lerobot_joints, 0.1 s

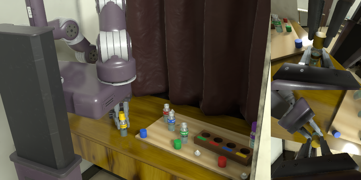R joints -31 41 38 115 1 -14 -166, 260 -68 112, -1 -1 -100, 28 -96 0, 29. L joints -17 89 43 30 -122 -84 -164, 259 -69 55, -70 -66 -27, -69 73 0, 33. Torso joints 828. Base. Camera -734 -704 770, 79 44 -42, 46 -88 -6
{"right_j1.pos": -31.4, "right_j2.pos": 41.3, "right_j3.pos": 37.8, "right_j4.pos": 115.3, "right_j5.pos": 0.7, "right_j6.pos": -13.9, "right_j7.pos": -165.7, "right_grip.pos": 31, "left_j1.pos": -17.4, "left_j2.pos": 89.0, "left_j3.pos": 42.6, "left_j4.pos": 30.2, "left_j5.pos": -122.4, "left_j6.pos": -83.8, "left_j7.pos": -164.0, "left_grip.pos": 35, "t1.pos": 827.6, "forward.pos": 0.0, "left.pos": 0.0, "turn_left.pos": 0.0}

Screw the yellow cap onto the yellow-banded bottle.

{"right_j1.pos": -31.5, "right_j2.pos": 42.4, "right_j3.pos": 38.0, "right_j4.pos": 114.4, "right_j5.pos": 0.7, "right_j6.pos": -14.4, "right_j7.pos": -165.6, "right_grip.pos": 26, "left_j1.pos": -17.4, "left_j2.pos": 89.0, "left_j3.pos": 42.6, "left_j4.pos": 30.2, "left_j5.pos": -122.4, "left_j6.pos": -83.9, "left_j7.pos": -164.0, "left_grip.pos": 32, "t1.pos": 827.6, "forward.pos": 0.0, "left.pos": 0.0, "turn_left.pos": 0.0}
